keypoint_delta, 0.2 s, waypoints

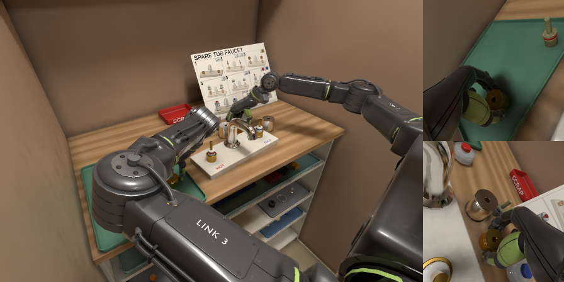R 110 487 802, 1 100 0, -98 1 20, 40, tips 15 19 125, 24 75 125, 6 74 125, -10 41 66, -22 39 59. L -129 477 490, 0 100 -1, 100 0 10, 38, tips 15 -20 125, 24 -72 125, 7 -73 126, -10 -40 66, -21 -39 60. Base. Camera 505, -1 57 82, 100 1 0

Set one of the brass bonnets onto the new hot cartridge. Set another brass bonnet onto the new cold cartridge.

R500499501482501503519500496t501524494i499487498m500488496r500500495l501500495 L500500500484500498516500501t501475493i499513497m499514496r500500495l501499496 B500500500
